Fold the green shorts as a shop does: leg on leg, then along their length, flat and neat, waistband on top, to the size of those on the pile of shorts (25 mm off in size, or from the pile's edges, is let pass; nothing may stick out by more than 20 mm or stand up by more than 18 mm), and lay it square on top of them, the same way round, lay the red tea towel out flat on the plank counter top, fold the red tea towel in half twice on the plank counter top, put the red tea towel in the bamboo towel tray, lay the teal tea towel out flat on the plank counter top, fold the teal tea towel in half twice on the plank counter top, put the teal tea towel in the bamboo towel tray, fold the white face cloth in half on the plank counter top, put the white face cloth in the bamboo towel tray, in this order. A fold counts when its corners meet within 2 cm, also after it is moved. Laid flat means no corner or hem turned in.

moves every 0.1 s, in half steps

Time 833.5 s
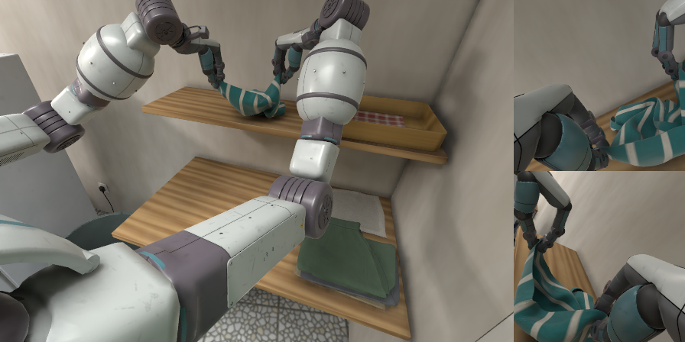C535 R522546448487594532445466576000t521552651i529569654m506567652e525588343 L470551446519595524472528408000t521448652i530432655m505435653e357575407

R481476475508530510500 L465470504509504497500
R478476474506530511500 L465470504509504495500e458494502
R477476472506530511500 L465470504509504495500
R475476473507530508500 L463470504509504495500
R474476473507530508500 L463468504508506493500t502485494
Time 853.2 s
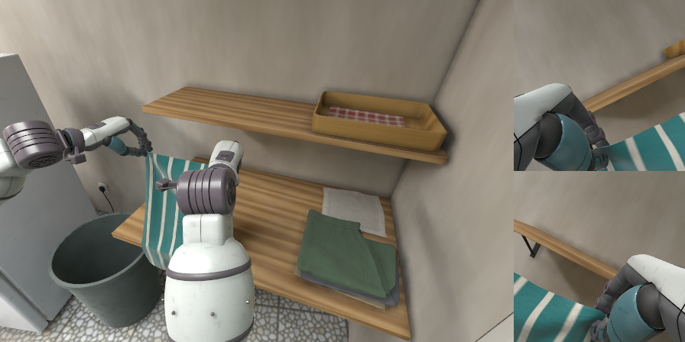C535 R484596386502582558523443579000t521552651i529569654m506567652e484645251 L418595409537581545468557424000t521448652i530432655m505435653e288610328

R513536536506500498500 L512538538506500498500
R513536536506500500500 L512538538506500498500
R513536536506500500500 L513538536506500498500
R512538534506500498500 L511540536506500498500
R510538533506500498500 L513540536506500498500
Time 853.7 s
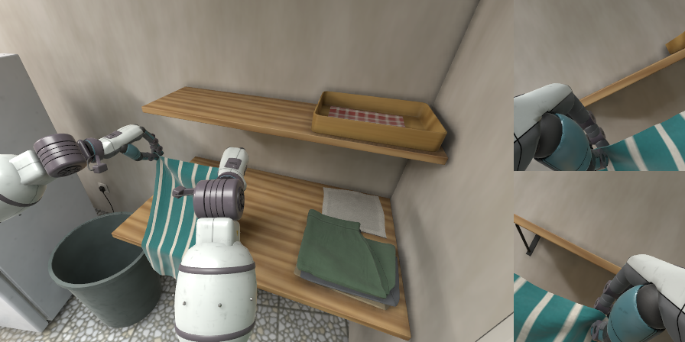C535 R488604395503579561522440577000t521552651i529569654m506567652e482647250 L421603418538579548469560427000t521448652i530432655m505435653e292615326

R509538531506500498500 L512540534506500498500e517518494
R509538531506500498500 L510540533506498498500e517518494
R511538530506500498500 L510540533505498496500e519520493
R511542530506500498500 L512542532505500496500
R510542528508502497500 L511542530508500497500
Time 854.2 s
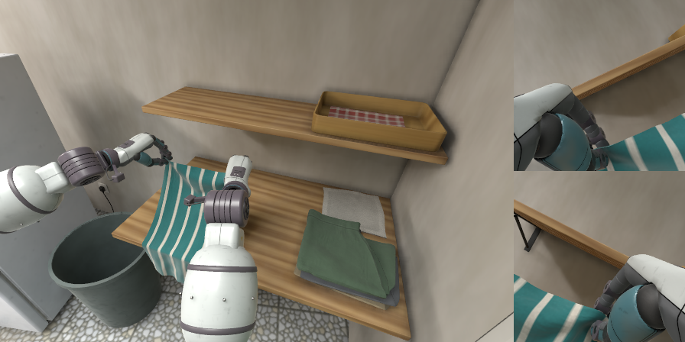C535 R491615404504576565521436574000t521552651i529569654m506567652e480648250 L424615428540576552470564429000t521448652i530432655m505435653e297620325

R510542528508502497500 L511544530508500497500
R508544527506500498500 L510546528506500498500
R510542526506500498500 L508546529506500498500
R508542523506500498500 L509542524506500498500
R507538519 L506538521
